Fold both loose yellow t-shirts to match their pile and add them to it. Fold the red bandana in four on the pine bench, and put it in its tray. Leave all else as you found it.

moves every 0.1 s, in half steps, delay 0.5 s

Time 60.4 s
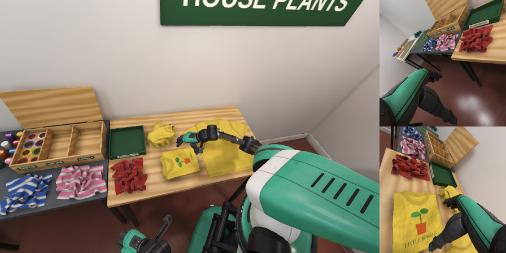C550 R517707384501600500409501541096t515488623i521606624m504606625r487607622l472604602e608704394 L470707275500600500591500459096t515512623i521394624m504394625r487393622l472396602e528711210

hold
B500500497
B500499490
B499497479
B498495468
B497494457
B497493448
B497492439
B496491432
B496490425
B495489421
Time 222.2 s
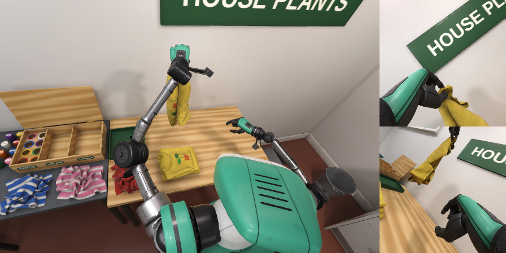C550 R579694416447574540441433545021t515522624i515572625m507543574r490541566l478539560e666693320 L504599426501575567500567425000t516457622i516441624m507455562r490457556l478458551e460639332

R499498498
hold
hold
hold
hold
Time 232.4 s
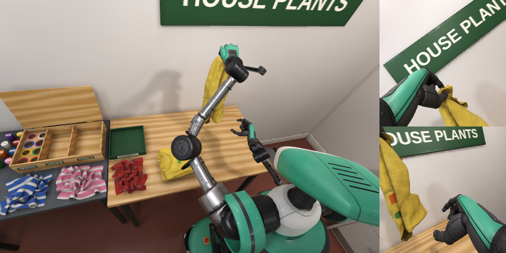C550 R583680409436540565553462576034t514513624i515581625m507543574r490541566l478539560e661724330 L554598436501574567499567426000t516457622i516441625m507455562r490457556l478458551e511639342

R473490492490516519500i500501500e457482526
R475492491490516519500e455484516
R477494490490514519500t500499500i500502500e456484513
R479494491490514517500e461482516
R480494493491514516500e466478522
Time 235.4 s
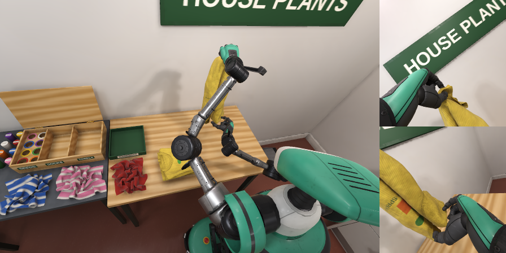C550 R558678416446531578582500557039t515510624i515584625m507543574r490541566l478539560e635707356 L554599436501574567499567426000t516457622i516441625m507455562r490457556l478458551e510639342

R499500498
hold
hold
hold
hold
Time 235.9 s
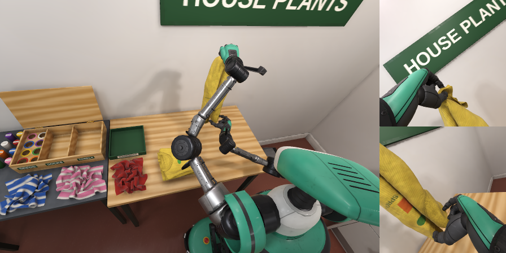C550 R555679418446531578582500557039t515510624i515584625m507543574r490541566l478539560e635703359 L554598436501574567499567426000t516457622i516441625m507455562r490457556l478458551e510639342

R499500503500504500500i500499500e493492505
R497500508500510500500t500501500e487484510
R495500509500512500500t500506500i500494500l501500499e483478511
R493502509500512500500t500502500i500497500l501500500e482478509
R495502509500512500500t500505500i500494500l500500499e482478509
R496502506500512500500t500511499i501489499m500500497r500500497l500500497e482480509
R497500503500512500500t500501500i500498500m499500500r500499500l500499500
R499500503500512500500i500503500r500500501l500500501e483482507
R498498501500508500500m500500502
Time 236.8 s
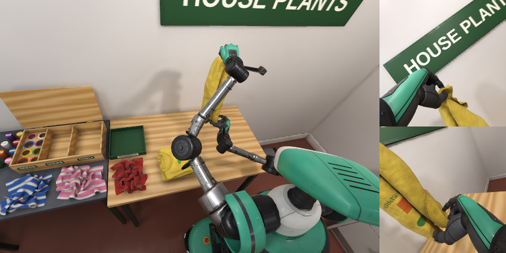C550 R555679420451531581586500552035t515513624i515581625m507543574r490541566l479539560e633701361 L555598436501574567499567426000t516457622i516441625m507455562r490457556l478458551e511639342

R500498500
hold
Rt500502500i500497500
Rt500506500i500495500m500500499r500500499
Rt500502500i500498500m499500500r500499500
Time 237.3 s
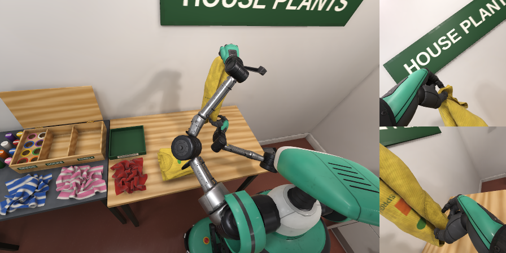C550 R554680421460531586591500542030t515516624i515578625m506543574r490540566l479539559e629696363 L554598436501574567499567426000t516457622i516441625m507455562r490457556l478458551e511639342

Rt500506500i500495500
Rt500501500i500498500m500500501
Rt500505500i500495500m501500500
Rt500500501i500499500r500501500
Rt500505499i500495499
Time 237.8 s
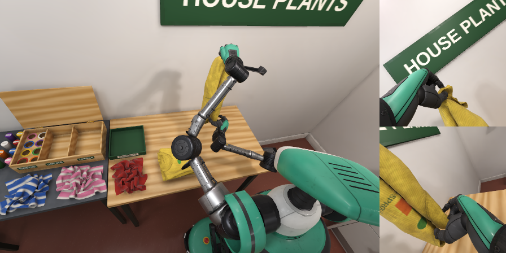C550 R554680421460531586591500542027t515518624i515576625m506543574r490541566l478539560e628695363 L555598436501574567499567426000t516457622i516441625m507455562r490457556l478458551e511639342

Rt501518496i502483496m500500497r500501498l501500498
Rt502526492i503475493r500500497
Rt502524492i503477493m500500497l501500497
Rt501513496i501488497m500500497r500500497
Rt501506499i501495499m500500497r500500497l500500497
Rt500504500i500496500m500500497
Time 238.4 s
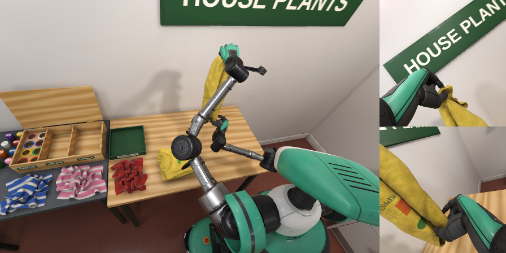C550 R554680421460531586591500542021t515521625i515572625m507543574r490540566l478539560e628695363 L555598436501574567499567426000t516457622i516441625m507455562r490457556l478458551e511639342

Ri500497500m500500497r500500497l500500498
Rt500502500i500498500m500500497r500500497l500501498
Rt500503500i500497500m500500497l500501498
Rt500504499i500496499m500500497r500501497l500501498
Rt500507498i501493498m500501498l500501498
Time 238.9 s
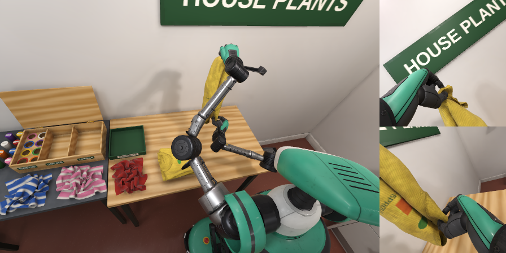C550 R554680421460531586591500542000t516539621i517555622m507543569r490540562l479539556e628695363 L555598436501574567499567426000t516457622i516441625m507455562r490457556l478458551e511639342

Rt502515495i503485494
Rt502520492i503482491r499502499
Rt503525488i505476487
Rt502526487i502474486m500501499
Ri498476487
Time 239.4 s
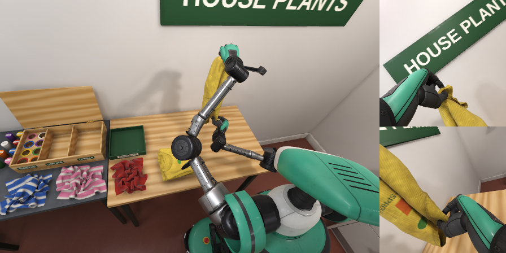C550 R554680421460531586591500542000t516538622i516555624m507544565r490540558l479540553e628695363 L554598436501574567499567426000t516457622i516441625m507455562r490457556l478458551e511639342

Rt505525488i503474486
Rt506526488
Ri505473486r500501499
hold
Rt506526487i505472485
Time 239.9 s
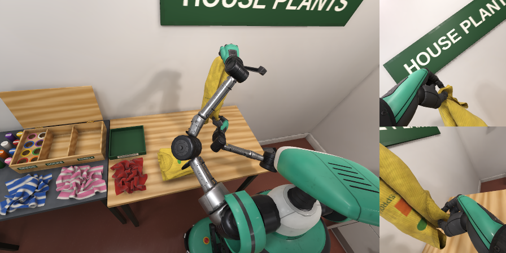C550 R554680421460531586591500542000t514541622i519555624m507545564r490543556l478541551e628695363 L554598436501574567499567426000t516457622i516441625m507455562r490457556l478458551e511639342

Rt507527487
hold
Ri505472485
hold
hold
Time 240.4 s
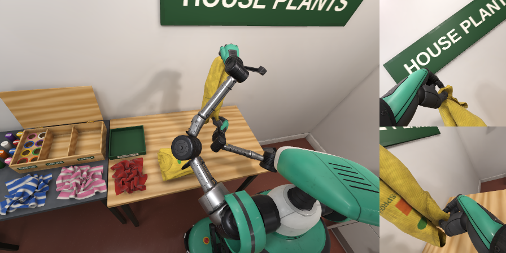C550 R554680421460531586591500542000t512541622i517555624m507545563r490543556l478541551e628695363 L555598436501574567499567426000t516457622i516441625m507455562r490457556l478458551e511639342

Rt506528486i505471484
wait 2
R509498501499498498500e510496509 L499500498
R516496502500498496500e521494515 L499500496
R523496504500496494500e528496515 L499500496
R525500503499496492500 L498498494498500501500
R527500502498494490500 L498500494
R527500502498494490500 L495500493
R530500505498494490500 L496502495497500499500
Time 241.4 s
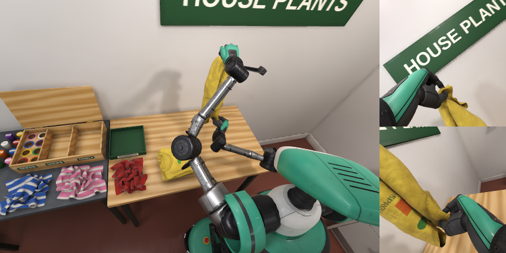C550 R555680421460531586591499542000t512541622i517555624m507545563r490543556l478541551e629695364 L554598436501574567499567426000t516457622i516441625m507455562r490457556l478458551e510639342

R533498506500494489500 L495502493
R535496506500494489500 L497502493
R536496505500494489500 L497502493498500501500
R536496505499492487500e544496513 L497502493
R539494506498492486500e546494514 L495502493498500501500
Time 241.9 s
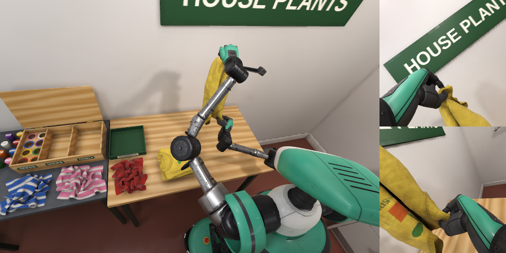C550 R561680422459535584588493546000t512541622i517555624m507545563r490543556l478541551e636695366 L554599435501575567499567425000t516457622i516441624m507455562r490457556l478458551e510639341

R540492508498492486500e548494511 L495504493498500501500
R542492507499492487500e548494507 L494504491497500499500
R542490507498492486500e550492506 L494504491497500499500
R542488507498492486500e550492506 L494506491
R542488507498490486500e550490506 L494506491496500501500
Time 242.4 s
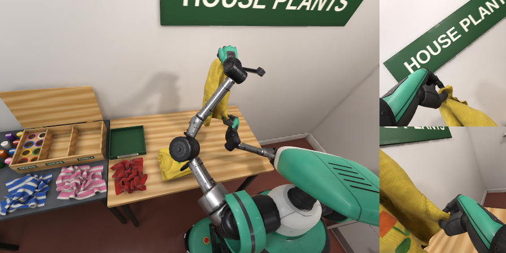C550 R569680423457540581584485551000t512541622i517554624m507545563r490543556l478541551e646696369 L553600433501576565499565424000t516457622i516441624m507455562r490457556l478458551e509639341

R544486508498490484500 L494508491
R544484508498490484500 L494506491
R542482509498492484500 L494508491497500499500
R542480509498490484500 L492506490496498500500
R542478509500490483500 L494508490
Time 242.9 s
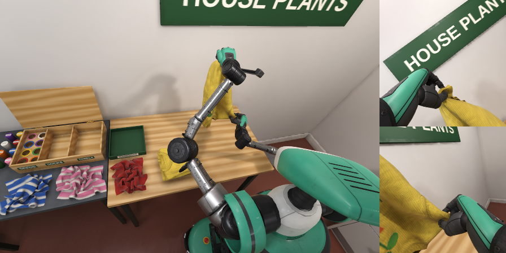C550 R580678425457546577578476558000t512541622i517554624m507545563r490543556l478541551e659694371 L551601431501577564499564423000t516457622i516441624m507455562r490457556l478458551e507640340

R542476509500490483500e551474499 L494508490498500501500
R540474508498490484500e548472500 L494510491497500499500
R538472508498490484500e547472498 L492508490496500500500
R538472508499490481500 L492510490
R537470511499490481500 L494510490
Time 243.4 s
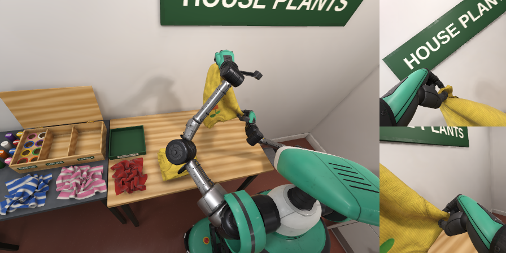C550 R591674427457554573569467565000t512541622i517554624m507545563r490543556l478541551e671691371 L549603429501579562499562421000t516457622i516441624m507455562r490457556l478458551e505641339

R536468509497490482500 L494512490498500501500
R534466510498488484500 L494512490496500500500
R532464509500488483500 L494510490496500500500
R529464508500490483500 L494510491
R528462506498490484500 L493512492498500501500
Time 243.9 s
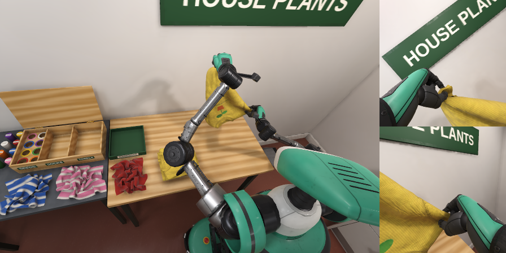C550 R601668429460561568557458571000t512541622i517554624m507545563r490543556l478541551e683685370 L548606427501580560500560420000t516457622i516441624m507455562r490457556l478458551e503643337

R527462508497490482500 L492512490496500501500
R525462507499490481500e521466498 L492512490496500500500
R520460507500490483500 L494512490
R520458507498490484500 L494512491497500499500
R518460508498490484500 L494512491496500501500
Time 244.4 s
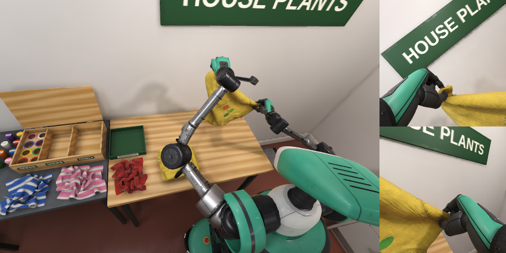C550 R609660431463568563543452576000t512541622i517554624m507545563r490543556l478541551e692678369 L546609424501581558500558419000t516457622i516441624m507455562r490457556l478458551e501645336

R516460507498490484500 L493512492
R513460506498490486500 L494512490
R510458504500490485500 L494512490497500499500
R508460503500490483500 L494512491
R506462504498490486500 L493512492496500500500
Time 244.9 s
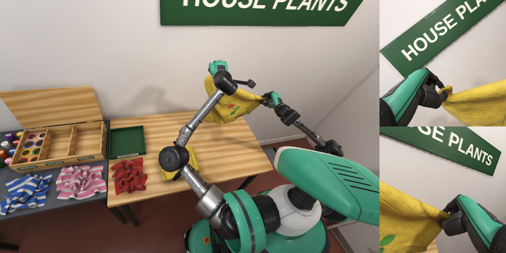C550 R615650433469575559528448581000t512541622i517554624m507545563r490543556l478541551e696670369 L544613422501583556500556417000t516457622i516441624m507455562r490457556l478458551e499647334

R504462505498492486500 L493512492
R503462503498492486500 L494512491
R501464502498492486500 L495512493498500501500
R501464502499492487500 L495510493
R499466503499492487500 L495510493498500501500
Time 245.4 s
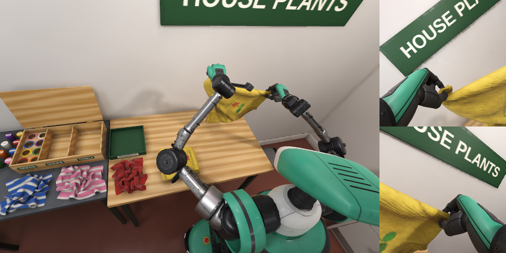C550 R619641435475579555513446583000t512541622i517554624m507545563r490543556l478541551e696665370 L543616420501584554500554416000t516457622i516441624m507455562r490457556l478458551e497649333

R498468501500492489500e490472506 L494510491498500501500
R496470501500494489500 L495510493497500499500
R496470500500494489500 L495510493497500499500
R496472500498494490500 L498508494
R496474500498494490500e493472503 L496508495498500501500
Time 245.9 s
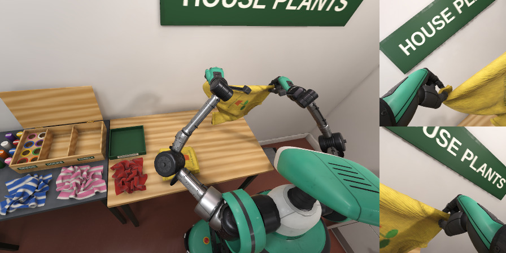C550 R619632436481583552500447585000t512541622i517554624m507545563r490543556l478541551e693659373 L541619418500585553500553415000t516457622i516441624m507455562r490457556l478458551e495650331

R496476500499494492500 L496506495
R496478500501494493500 L496506495498500501500
R496482500500496494500 L498506494
R496484500500496494500 L499506496
hold
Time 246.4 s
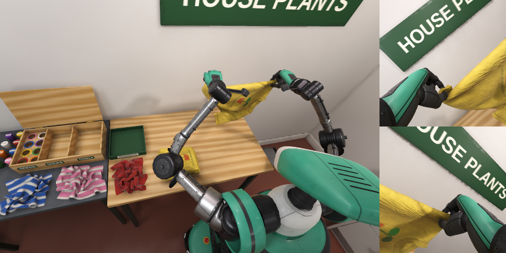C550 R619624436486585550490448585000t512541622i517554624m507545563r490543556l478541551e690653375 L540622417501586551500551414000t516457622i516441624m507455562r490457556l478458551e494652329

hold
hold
hold
R500498500
hold
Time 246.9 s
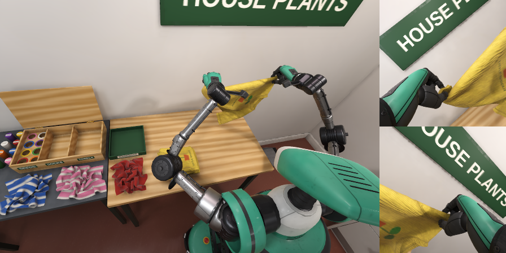C550 R618619436489587549483450585000t512541622i517554624m507545563r490543556l478541551e687648376 L539624416500586550499550414000t516457622i516441624m507455562r490457556l478458551e493653328

hold
hold
hold
hold
hold
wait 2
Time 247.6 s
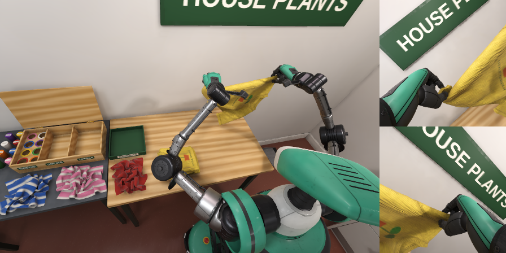C550 R617619436490587549482450585000t512541622i517554624m507545563r490543556l478541551e687648376 L539624416500587550499550413000t516457622i516441624m507455562r490457556l478458551e493653328

R490492497502498499500 L490512497500502500500
R480486497 L481524495502506499500
R471482497503496501500 L474530495502510499500
R471482497504496500500 L474530495502510499500
R473482496504496500500 L477530496504510500500e477520464
R473484498504498500500 L481530497504508500500
R473484498503496503500 L481530497503510501500
R471482497505496502500 L481530497502510499500
R471484497505496502500 L482530499502510499500
R469484497504496500500 L484530498504508499500
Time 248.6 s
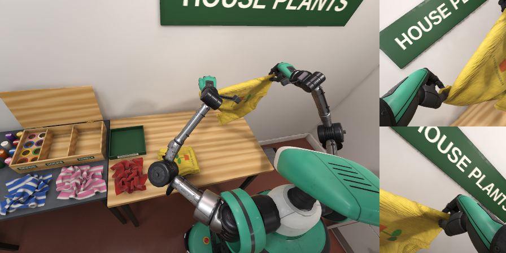C550 R612616436488586550480448583000t512541622i517554624m507545563r490543556l478541551e683646377 L535629415504586551495551414000t516457622i516441624m507455562r490457556l478458551e489658323

R469486497503496501500 L487530499504508499500
R468486496503496501500 L487530499503510501500
R468486496503496501500 L489530500503510501500
R469486497504496500500e483484500 L492530501503510501500
R468486496505496502500 L494530500504508499500
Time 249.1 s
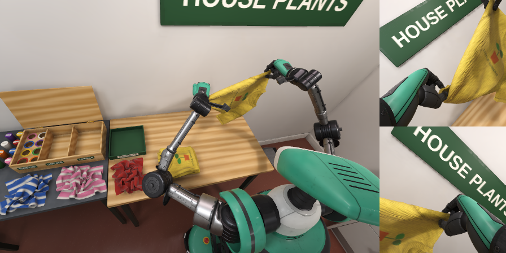C550 R605612435486583553479445581000t512541622i517554624m507545563r490543556l478541551e678644379 L531637415508584553488554416000t517457622i516441624m507455562r490457556l478458551e485663315

R468486496505496502500 L494528500504508499500
R465492494503496501500 L496534501502512499500
R462488498504496500500 L498532505502514499500
R458488497505494502500 L500536506504514499500
R455486496505494502500 L501538504504514499500
